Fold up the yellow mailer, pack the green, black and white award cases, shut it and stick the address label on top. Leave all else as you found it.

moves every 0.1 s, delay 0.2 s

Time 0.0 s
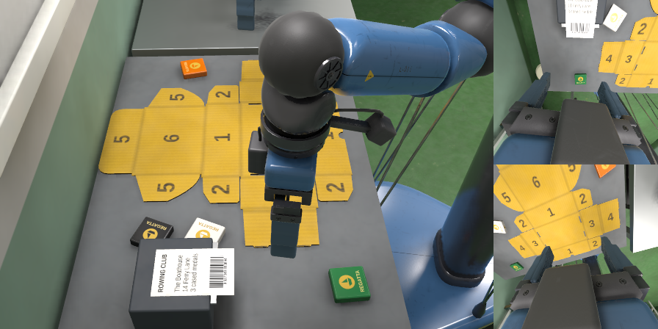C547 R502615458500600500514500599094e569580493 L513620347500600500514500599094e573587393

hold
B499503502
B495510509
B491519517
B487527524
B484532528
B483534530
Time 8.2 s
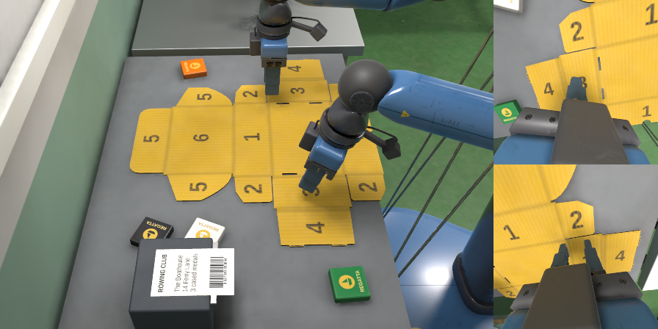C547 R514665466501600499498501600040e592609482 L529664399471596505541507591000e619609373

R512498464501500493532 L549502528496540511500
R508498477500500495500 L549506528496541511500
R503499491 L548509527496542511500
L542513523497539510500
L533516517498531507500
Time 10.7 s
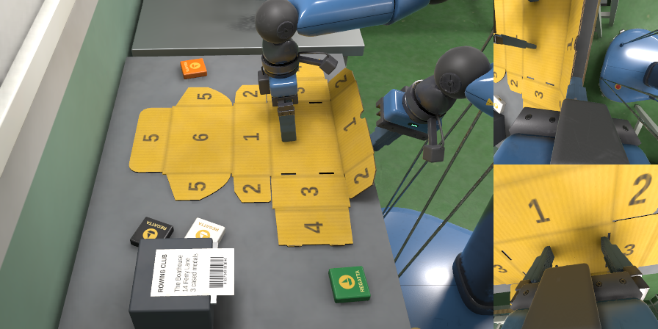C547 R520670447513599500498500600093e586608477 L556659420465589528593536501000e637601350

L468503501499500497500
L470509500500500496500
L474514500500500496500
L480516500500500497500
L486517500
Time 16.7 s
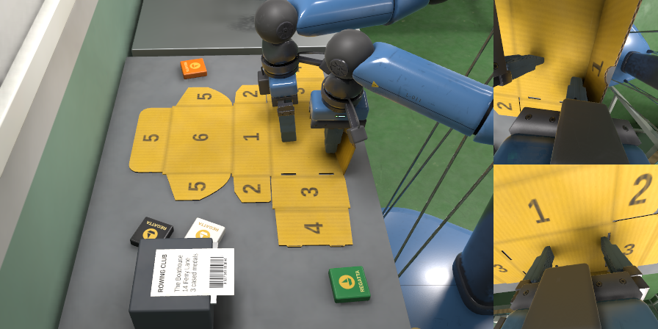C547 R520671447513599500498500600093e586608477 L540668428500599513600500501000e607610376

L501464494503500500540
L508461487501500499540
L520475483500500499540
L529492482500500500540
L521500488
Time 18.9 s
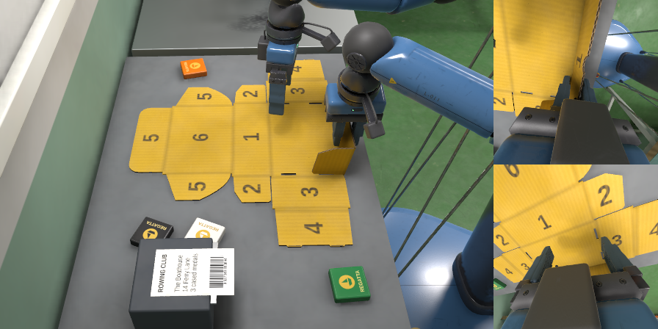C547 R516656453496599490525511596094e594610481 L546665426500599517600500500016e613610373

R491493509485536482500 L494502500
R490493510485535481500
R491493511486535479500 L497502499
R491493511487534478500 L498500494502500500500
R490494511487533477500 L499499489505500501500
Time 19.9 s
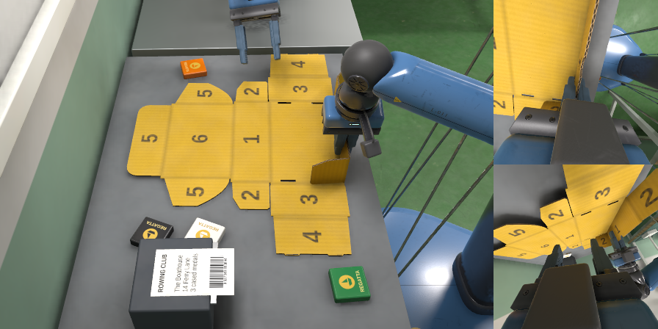C547 R506645465512574434597477491055e578606490 L545664420500596527600500499007e617610372

R489505507487523467500 L501497495508499500500
R489507506488521466500 L500498497507499499500
R490508504488520465500 L500498497506500499500
R491508504489518467500
R492509500491515472500
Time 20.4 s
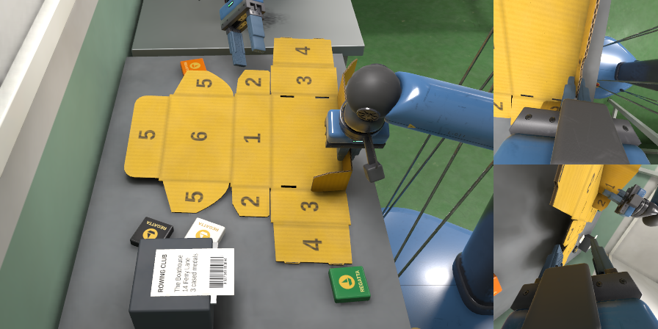C547 R500647469514546412551421467055e566600497 L545662415500591541600500498007e622609373

R497511483495509484500
R502512466
R504512459
R504511462500500500460
R503510469500500500460
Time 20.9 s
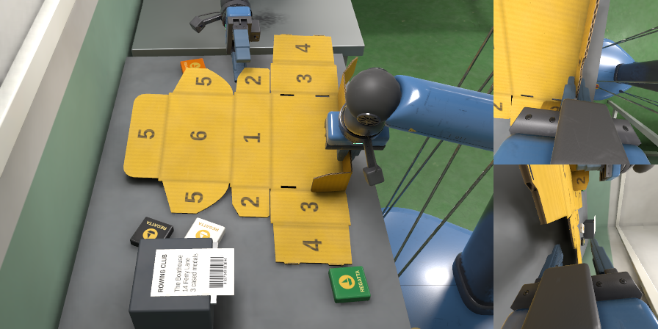C547 R498653463509528404508404473055e559596499 L545661415501591542600500498007e622609374

R502508478500500500460
R501504489
R500501497500500500460
R500500499500500500466
hold
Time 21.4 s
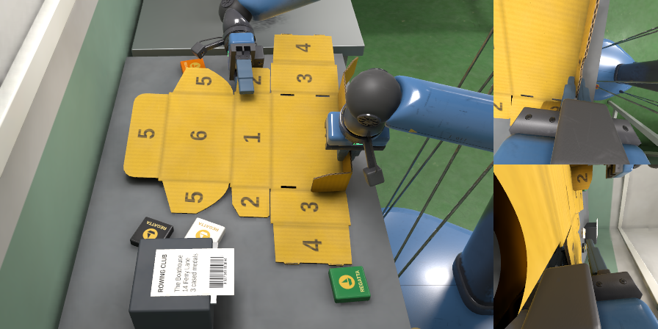C547 R499657448509528404508404473034e560598492 L545661415501591543600500498007e622609374

hold
R500499500500500501500
R500498500500499505500
R500497500500497510500
R501495499500496515500 L500501500500499500500
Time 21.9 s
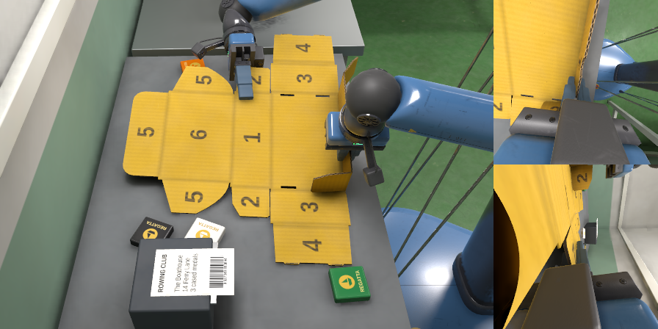C547 R499657448509528404508404473006e560598492 L545661415501591543600500498007e622609374

R502493499499495519500
R503493499499494522500 L501501500500499499500
R504493499499493524500 L500502500499499499500
R506496499497493527500 L500503501499500499500
R508499501496492528500 L500504501497500499500
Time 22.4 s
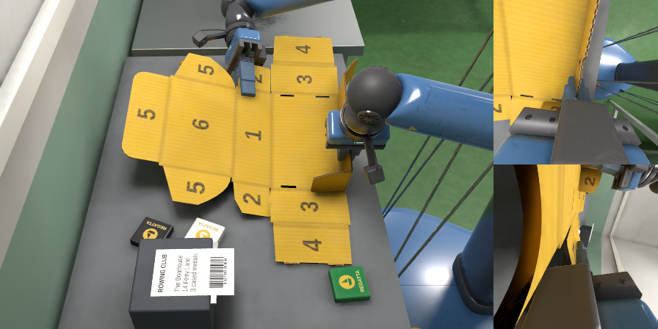C547 R500654447508530405537410475007e566601491 L545661415500592540600501498007e622609373

R509501501495493527500 L499505501496500499500
R509503502495494527500 L499503501495499500500
R511504503495494527500 L500504502494499500500
R511505503495495527500 L500504502494499500500
R511506503495496526500 L500504501494499500500
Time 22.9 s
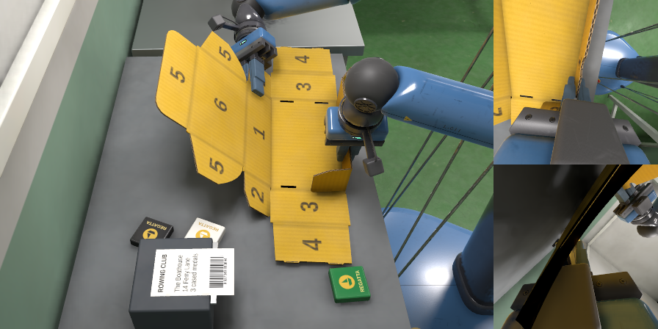C547 R504653448504524403578439488006e572603491 L545663416500595533600500498007e621609372

R510506503496497524500 L500503501495499500500
R509506502496498521500 L500503501496499500500
R508506502497498518500 L500503501496499500500
R507505502498499515500 L500502501497499499500
R505504501499500511500 L500502501498499499500
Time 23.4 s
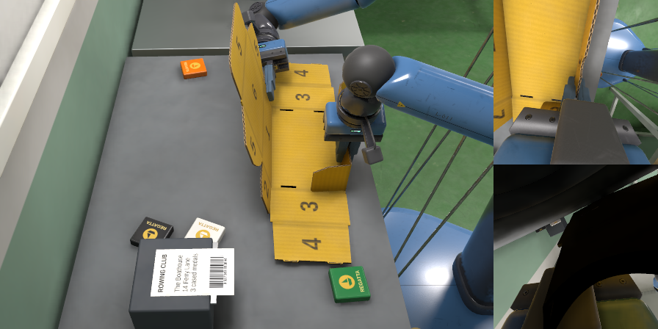C547 R510656449500514401598480497006e575604492 L545665417500598521600501498007e618610372

hold
R501501500499500502500
hold
hold
R500499501 L500501500499499500528
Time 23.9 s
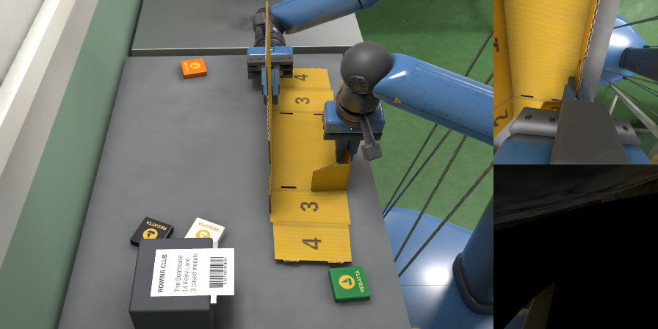C547 R512658450499512401600496498006e576605492 L545665417501598519600500498007e616610372

L500500500
L500501500
L500499500
L500490499
L500476498
L500464496
L498461492502497499478
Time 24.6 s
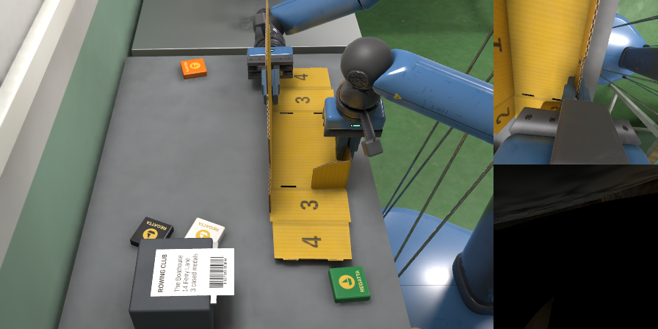C547 R512658450499511401600496498006e576605492 L545662417501598518600500498015e616610372

L486476480507483494500
L473494468513468489500
L465503462517461486500
L461506459519458484500
L459509459519457483500
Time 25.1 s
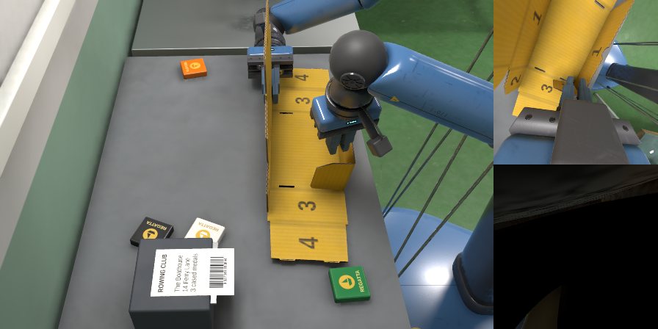C547 R512658450499512401600496498006e575605492 L537650406503594533594486530004e613610376

L458511460519457482500
L457513462519457481500
L456515463519458480500
L464517482513472486500
L475517510505489495500
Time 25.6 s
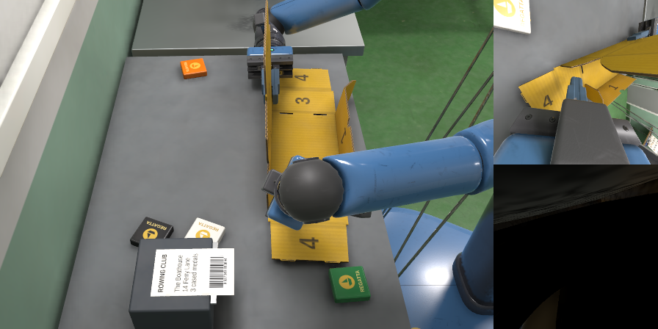C547 R512658450499512401600496498006e575605492 L514656384492575565534440573000e596609373

R500500500500501501500 L485514526
R500499501500503501500 L492510527
R500499501499506501500 L506506515499500500500
R499500500499508500500 L523502500
R500500499500506500500 L531501496494498502500
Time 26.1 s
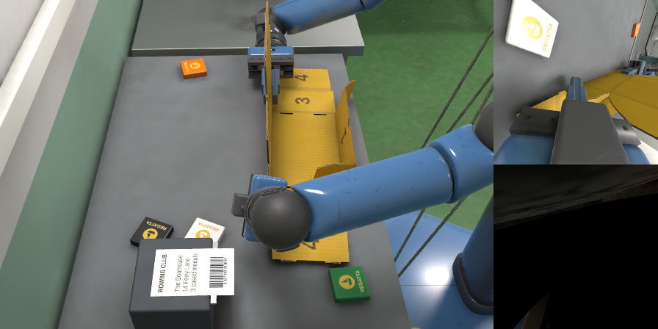C547 R512658450495512401600496495006e577605492 L503663390487570570516432572000e586608371

L531501501485497505500
L529501511480496506500
L525501519479494506500
R499499501499498501500 L519502523478493507500
R500499500499494501500 L513502525479493507500
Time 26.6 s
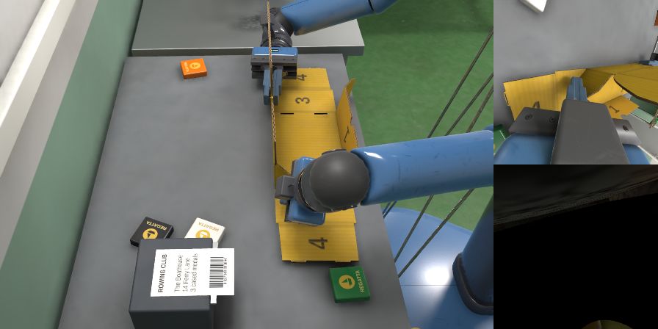C547 R512658450490513401599496489007e582607491 L519664392478584550515452586000e607610377

R501499499499492500500 L506501524480493506500
R502500499499490500500 L500501522481493506500
R501500499499490500500 L495501522484494506500
R501500500499492501500 L491501522488495504500
R501499500499495501500 L487499520493497502500
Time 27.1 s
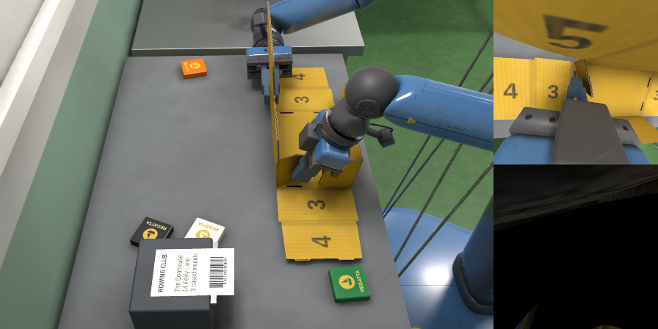C547 R512658450503512401600496503006e574604493 L523665405462592511505491599000e621609373

L484499516497499501500
L488500510
hold
R501500499500501500500 L507498492504500500500
R501500500500504500500 L519495481507500500500
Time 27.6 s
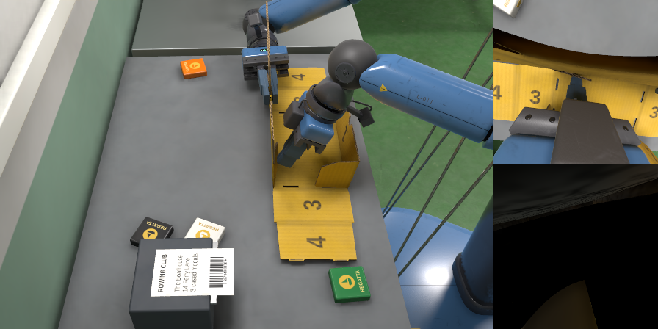C547 R512658450509512401600496508006e568601494 L517665413459591500502501600000e611610375

R500499500500506501500 L514494470510500499500
R500499500500507501500 L499494461512500498500
R500499500499505501500 L493498455514499496500
R499500500499502500500 L496502451515497493500
L498503448515496492500
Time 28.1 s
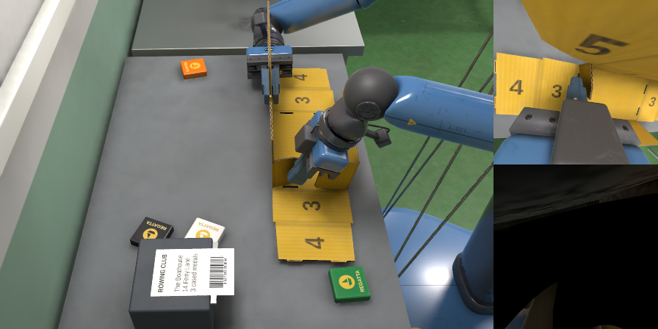C547 R512658450500512401600496500006e574604493 L521662398462591516501483599000e621609373

L499503447515498493500
L499502447516501496500
L500501448516502499500
L500500454514503501500
L500499464511504502500
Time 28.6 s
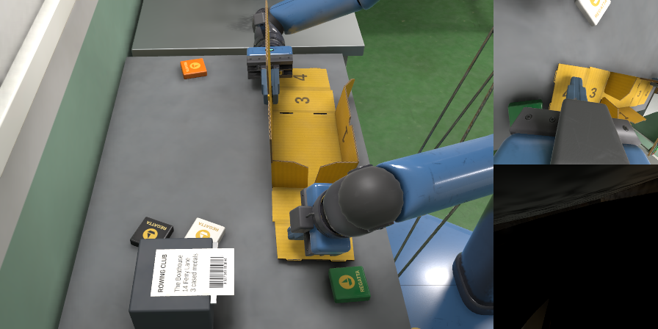C547 R512658450499512401600496499006e575605492 L520663369470585543496454589000e611610379

L500499478506503502500
L500499492502501501500
hold
hold
L500500500
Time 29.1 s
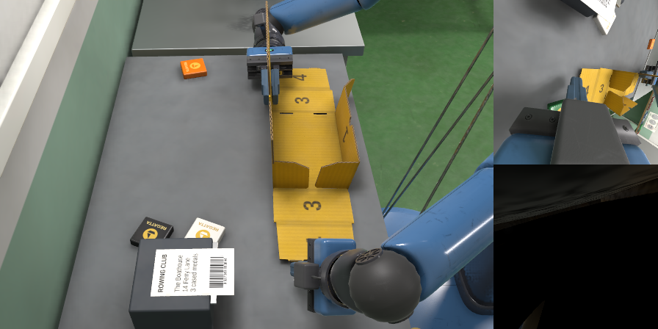C547 R512658450499512401600496499006e575604492 L520663356470577557502441581000e600610372

hold
L501500499
R501500499
hold
hold
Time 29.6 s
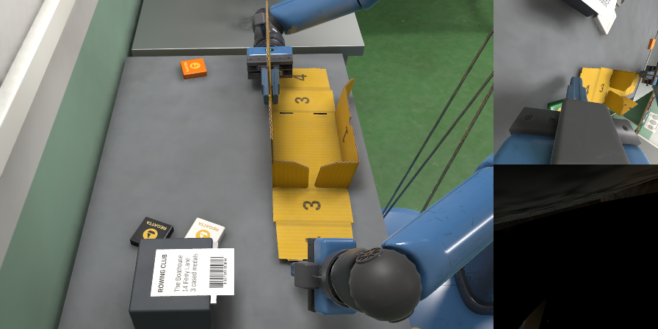C547 R512658450499512401600496499006e575604492 L520663356470577556502441581000e600610372

R500495501498500501500 L501504503501500499500
R500490502496500501500 L502509506502500499500
R500490502496500501500 L502511507503500500500
R500492501496500500500 L501511509505500500500
R500495501 L501508516508500500500
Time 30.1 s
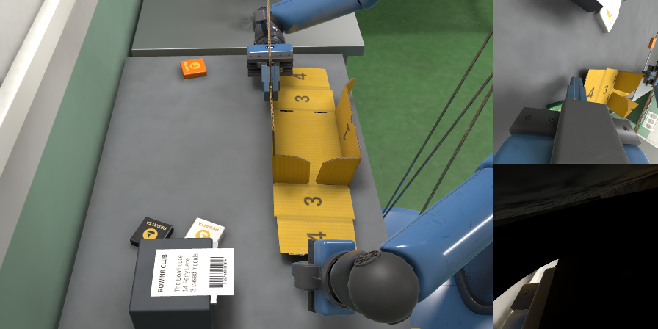C547 R512656450499508400600496499006e576605492 L521666357470576558501440580000e600610372

L501502522511500500500
R500502499500500501500 L501493519508500500500
R500504499501500501500 L500483513
R500505499502500501500 L500471511
R501506498503500500500 L501462513500500500540
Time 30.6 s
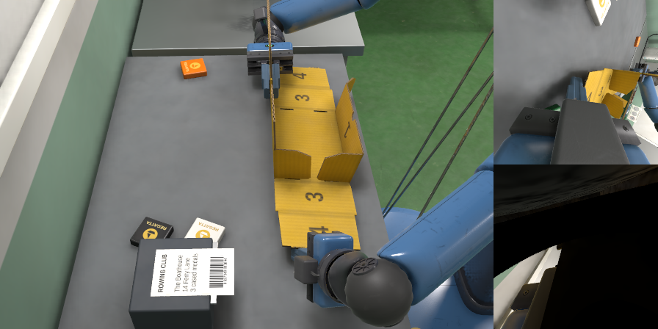C547 R512655450499507400600496499006e575605493 L521666366470567568501429571000e601610372

R501507498503500500500 L500463520500500500540
R500506499503500501500 L501470526500500500540
R499504500502500500500 L501483522501500500540
L501495518501500500540
L500496525501500500527
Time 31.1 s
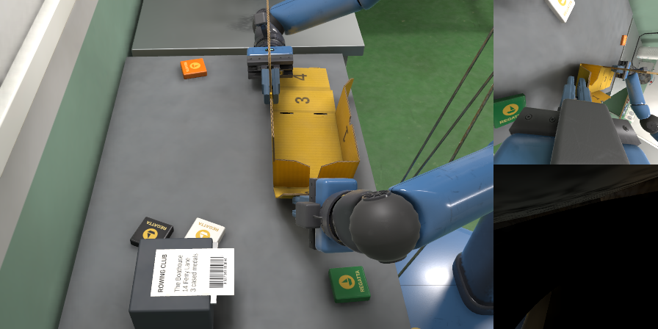C547 R512658450499511401600496499006e575604492 L521649376470568567501430571016e607610377

L500493534
L501495536
L502500536
L501503537
R500499499 L501505535
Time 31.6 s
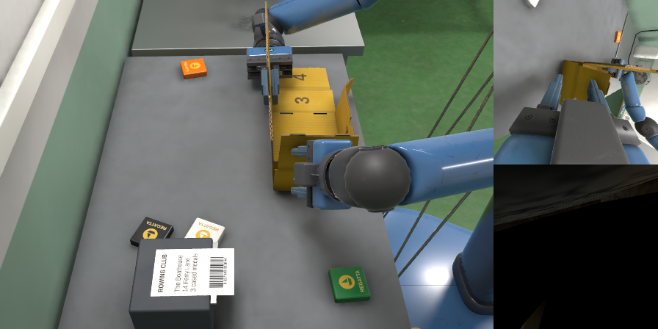C547 R512658450499512401600495499006e575604492 L521646393470568568501429571050e613610379

L500510522499500501500
R500500499501500500500 L500516510496500501500
L501515505485498503500
L501512504474496506500
L501511504469495510500
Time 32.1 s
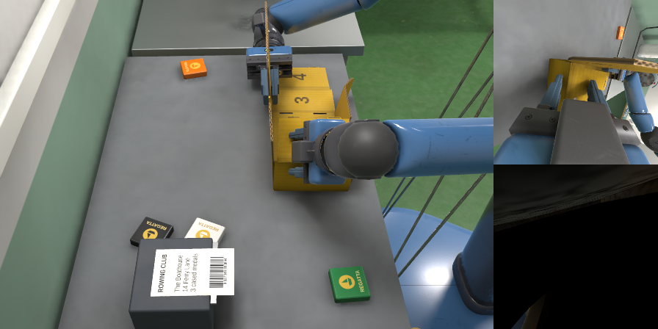C547 R512658450499512401600495499006e575605492 L521652405469571563501434575050e618610379

L501512503469495513500
L501514502470496514500
L500515502473497514500
L499515502481498511500
L499515500489500506476
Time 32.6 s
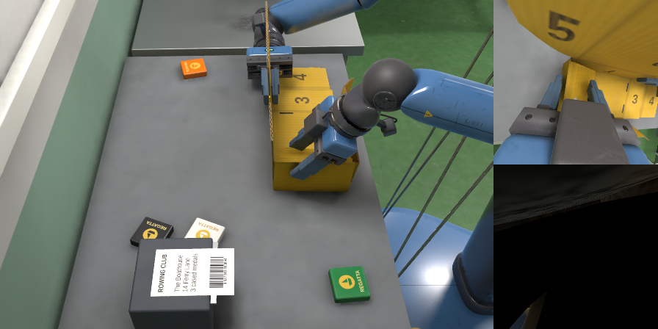C547 R512658450499512401600495499006e575605492 L522658407448585514502485599050e626608370

L499515495495500499500
L497513490498500495460
L497509488498500496460
L499507488496500498460
L500505492497500500490
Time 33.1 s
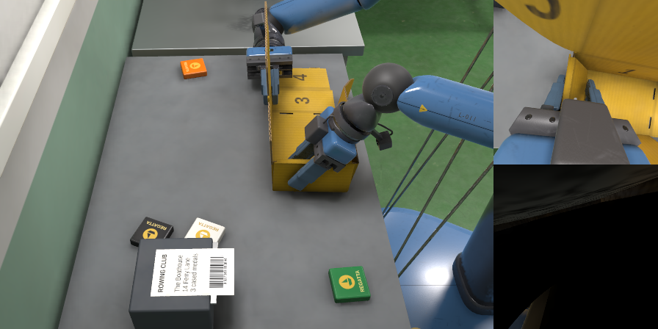C547 R512658450499512401600495499006e575605492 L521665405445583501502501600035e624608368

L501505496498499500490
L501506498498499500493
L500506499498499500493
L500504500499499500482
L500505500501500500510
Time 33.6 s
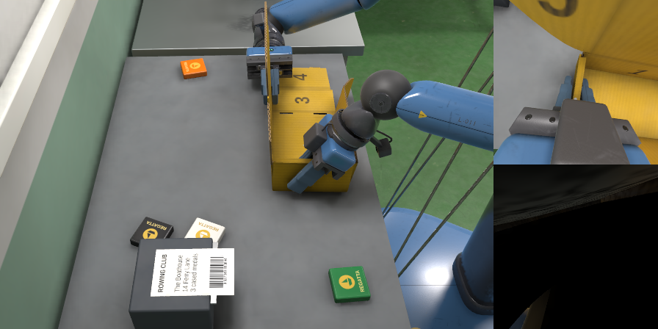C547 R512658450499512401600495499006e575605492 L521667402446584499502502600015e624608369

L500506500
L500507499
L500508498496499501500
L500508497494499501500
L499509496492500501500
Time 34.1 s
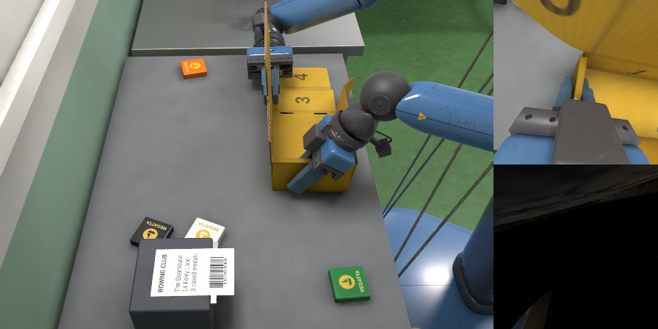C547 R512658450499513401600495499006e575604492 L521667402446584500502501600024e624608369

L499511495490500502500
L499512496492499502500
L500514497
L500515497
hold
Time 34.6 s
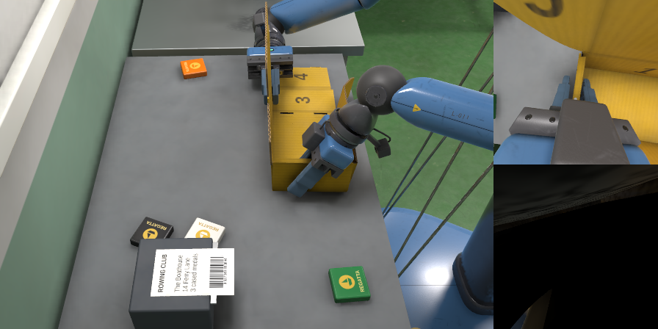C547 R512658450499513401600495499006e575604492 L521668401447584491504512599025e622609369

hold
hold
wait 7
L499513497498498504500
L499513498500498504500
L499513499501498504500
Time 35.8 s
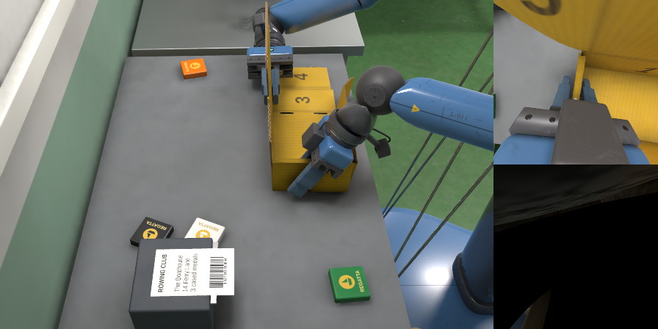C547 R512658450499513401600495499006e575604492 L521668401448585492504512599024e621609369

L499512499502498504500
L499512499502498504500
L499512498501498504500
hold
hold
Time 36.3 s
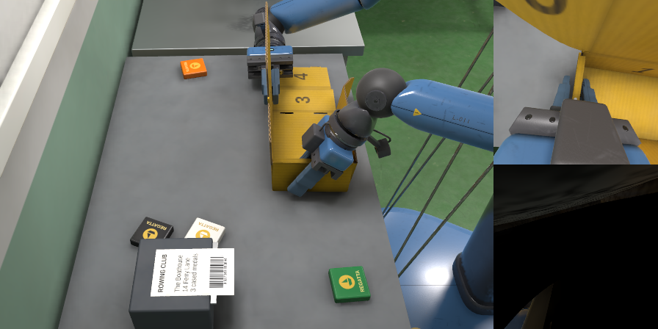C547 R512658450499513401600495499006e575605492 L521668402448585496504506600024e622609369

L499508496497498504500
L499505495495498504500
L499506495494498504500
L499509496494499504500
L499513496
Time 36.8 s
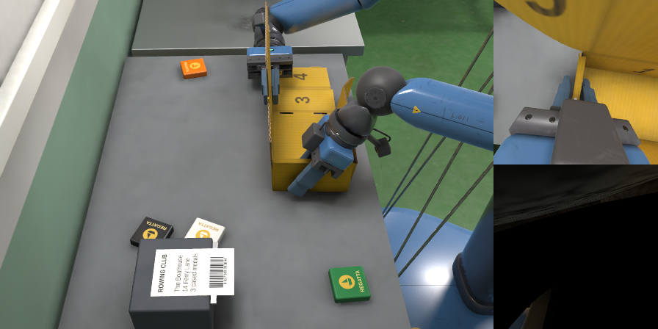C547 R512658450499513401600495499006e575605492 L521668401448585493503510599024e622609369

L499517497
hold
hold
L499516496
hold
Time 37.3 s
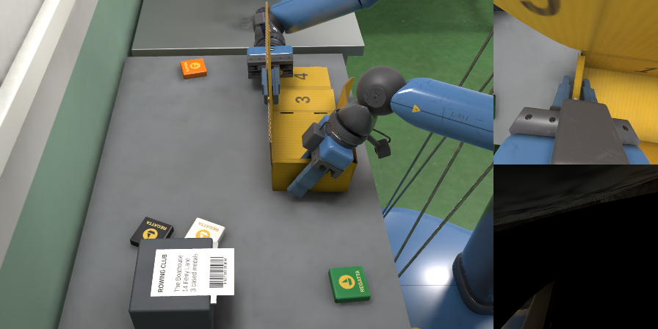C547 R512658450499513401600495499006e575604492 L521668401448585492504512599024e621609369

hold
hold
L499515497498497504500
L499515497500497504500
hold
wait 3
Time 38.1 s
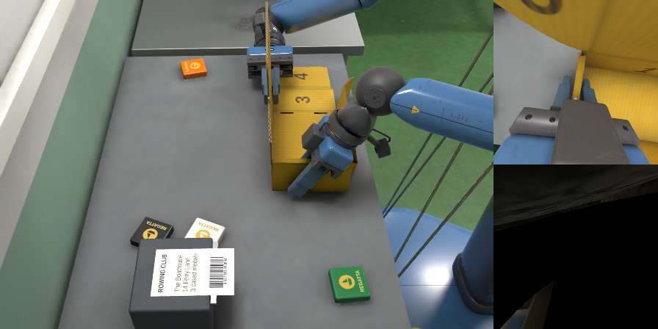C547 R512658450499513401600495499006e575605492 L521668402449585493504511599024e621609369

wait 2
L498515497499498505500
L498514498500498505500
L498513499502498504500
L498512499502498504500
L498512498501498505500
hold
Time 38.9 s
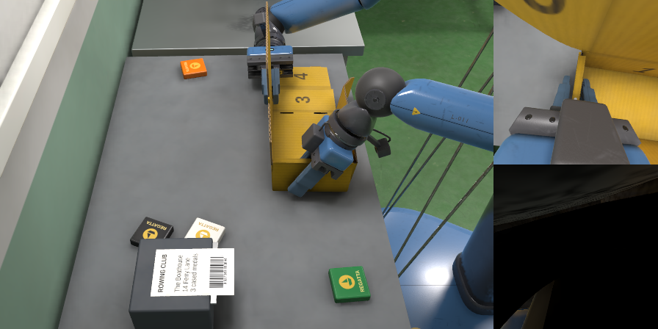C547 R512658450499513401600495499006e575605492 L521668402449586496504507600024e622609369

hold
L499507498501498504500
L499503499502498504476
L499501500502498504500
L499501500502499504500
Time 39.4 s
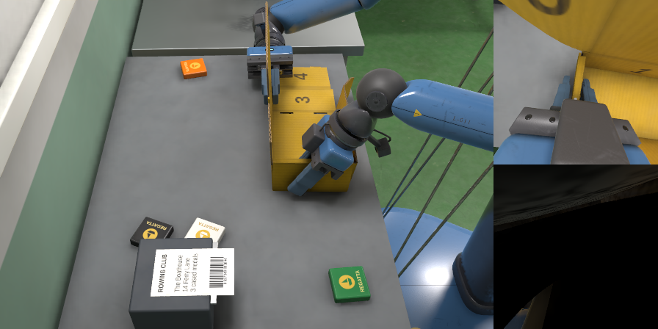C547 R512658450499513401600495499006e575605492 L521668402448586498503504600024e623609369

hold
R500500500499500500524
hold
R500500500 L499504499499500501500
hold
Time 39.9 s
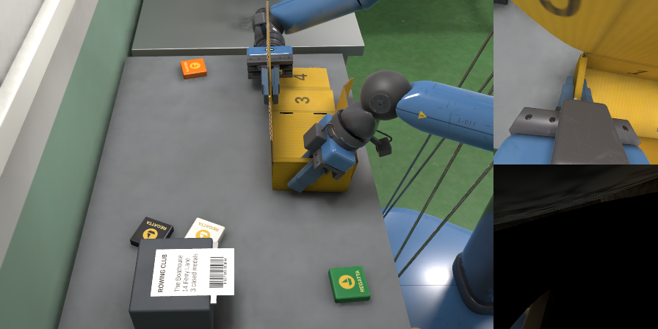C547 R512658450499512401600495499006e575605492 L521667402446584500502501600013e624608369

R500499503
R500498522
R500496543501499502470
R500494553506495508500
R502494550511490515500
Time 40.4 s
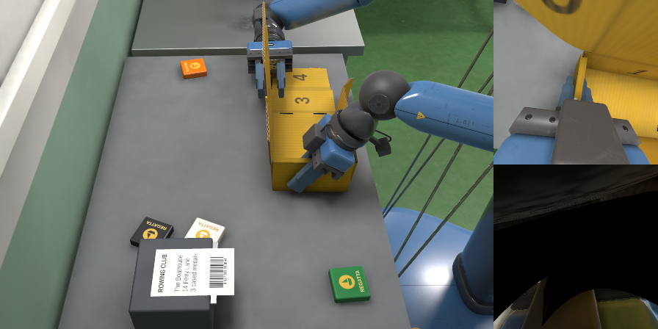C547 R512657457500512401600495499030e574604494 L521667403447585500502501600013e624608369

R509494530515487519500
R516494509517485521500
R520494499517484522500
R525495490516484522500
R531496479516485521500
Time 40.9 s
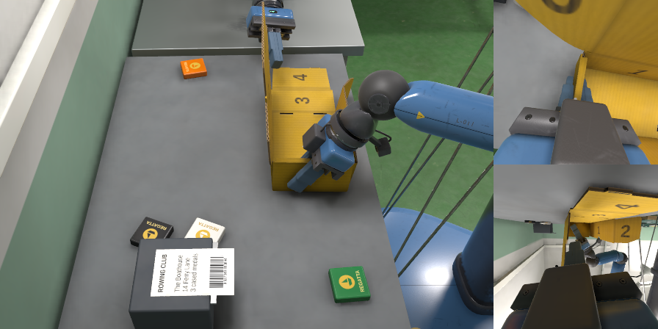C547 R517654473512538408594525523000e577604498 L521667403447585500502501600013e624608369

R535495472517485521500
R540494469520484521500
R542493467521483521500
R542494466520483521500
R539497467519483521500
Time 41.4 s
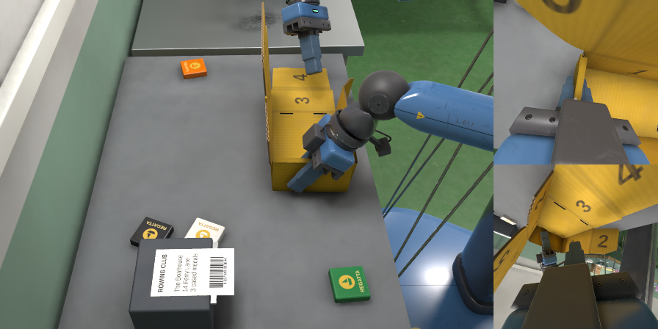C547 R536651460514573433566543561000e603610485 L521667403447585500502501600013e624608369

R530503470516483521500
R522508472513483520500
R516513471511484520500
R504519468510485522500
R494521469508487521500
